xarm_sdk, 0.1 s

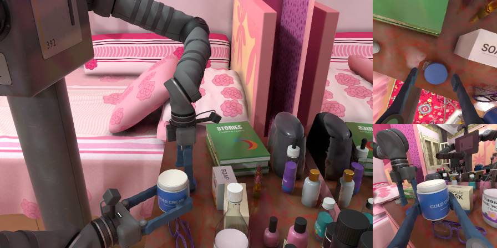R 410 -147 100, 64 76 0, 76 -64 0, 68. L 395 20 44, 0 0 -100, 41 -91 0, 94. Camera 566 -723 598, -19 87 -46, 98 21 -1
right.set_servo_cartesian([409.8, -146.6, 100.0, 40.4, -89.8, -170.5])
right.set_gripper_position(464)
left.set_servo_cartesian([394.8, 19.7, 44.2, 179.8, 0.0, 24.0])
left.set_gripper_position(644)

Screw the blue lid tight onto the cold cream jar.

right.set_servo_cartesian([409.9, -146.6, 100.4, 50.5, -89.8, -180.7])
right.set_gripper_position(399)
left.set_servo_cartesian([394.5, 20.1, 40.3, 180.1, -0.1, 25.2])
